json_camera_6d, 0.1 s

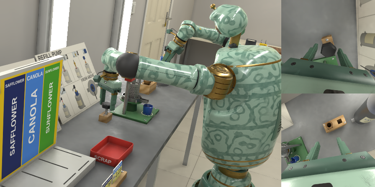R 135 -177 1920, -50 73 48, 50 -21 84, 56. L -145 50 1558, -13 94 31, -64 -32 69, 65. Base. Camera 639, 15 -94 -32
{"right": {"position": [0.135, -0.177, 1.920], "rotation": [-0.709, -0.655, 0.260, 0.500, -0.208, 0.840], "gripper": 0.056}, "left": {"position": [-0.145, 0.050, 1.558], "rotation": [-0.754, 0.109, -0.648, -0.643, -0.323, 0.694], "gripper": 0.065}, "base": [0.000, 0.000, 0.000]}

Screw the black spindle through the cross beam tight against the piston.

{"right": {"position": [0.135, -0.177, 1.920], "rotation": [-0.709, -0.655, 0.260, 0.500, -0.208, 0.840], "gripper": 0.056}, "left": {"position": [-0.146, 0.049, 1.558], "rotation": [-0.747, 0.107, -0.656, -0.649, -0.328, 0.686], "gripper": 0.033}, "base": [0.000, 0.000, 0.000]}
